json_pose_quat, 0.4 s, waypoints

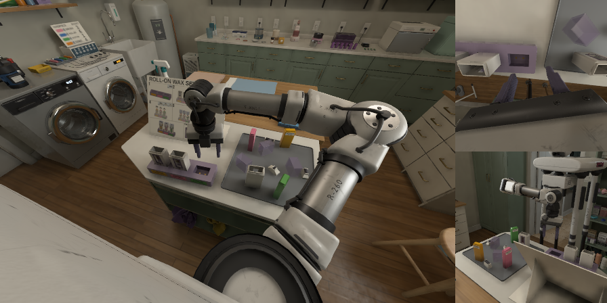R 562 226 150, 0 0 -100, 39 -92 0, 60. Base. Camera 244 29 563, 63 24 -74, 36 -93 0
{"arm": {"position": [0.562, 0.226, 0.150], "rotation": [0.002, 0.980, 0.198, 0.001], "gripper": 0.060}, "base": [0.000, 0.000, 0.000]}

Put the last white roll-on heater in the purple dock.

{"arm": {"position": [0.572, 0.170, 0.150], "rotation": [0.005, 0.996, -0.085, 0.001]}}
